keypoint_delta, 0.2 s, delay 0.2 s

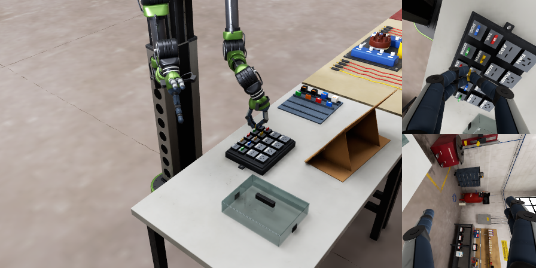R -101 708 1164, 22 17 -96, 4 -99 -17, 126, tips 0 -75 146, 12 74 147, -12 74 147. L 202 1025 1484, -9 99 4, 93 10 -37, 0, tips 0 9 145, 12 -8 147, -12 -8 146. Base. Camera 1966, -2 58 81, 100 4 0

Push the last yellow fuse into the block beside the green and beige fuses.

R500500500500500500500500500t500500500i500500500m500500500 L417513437498500498504500509t500488494i500510495m500510495 B500500500
